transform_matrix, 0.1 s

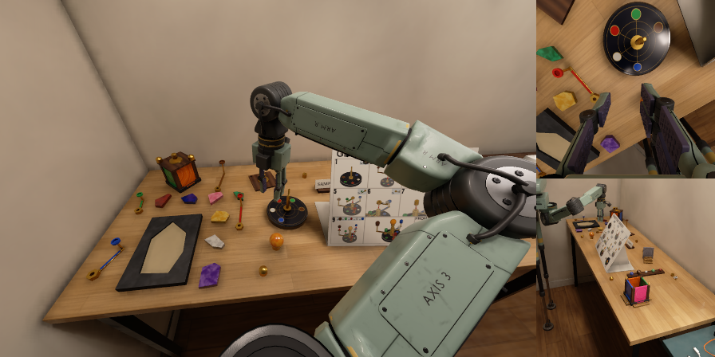R 631 40 163, -1 0 -100, -43 -90 1, 40. Base. Camera 242 9 513, 78 8 -62, 10 -99 0
matrix: 0.900 -0.435 -0.010 0.631 -0.435 -0.900 -0.004 0.040 -0.007 0.008 -1.000 0.163; gripper: 0.040
base: 0.000 0.000 0.000

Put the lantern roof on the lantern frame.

matrix: 0.821 -0.570 -0.002 0.678 -0.571 -0.821 -0.002 0.069 0.000 0.003 -1.000 0.155
